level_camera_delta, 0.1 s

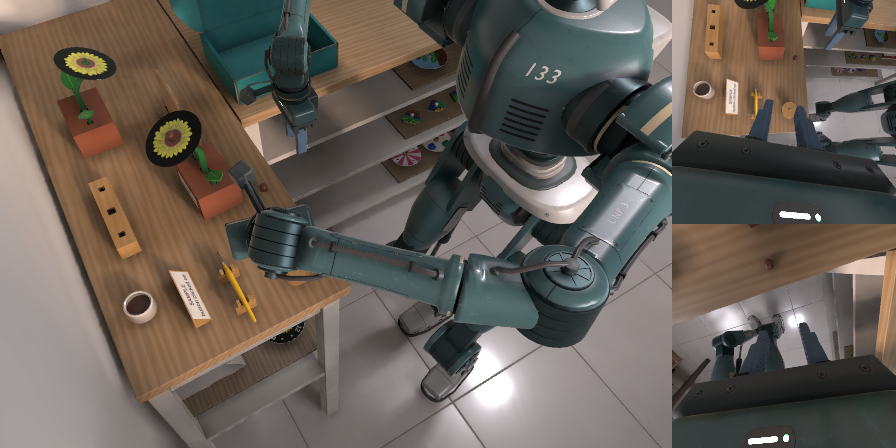R -81 845 794, -1 100 0, -44 0 90, 42. L -105 688 472, -20 76 62, 95 0 31, 30. Base. Camera 1755, 0 82 57, 100 0 0

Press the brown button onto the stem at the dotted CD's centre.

R500500499500500500500 L499500500500500500500 B538478530
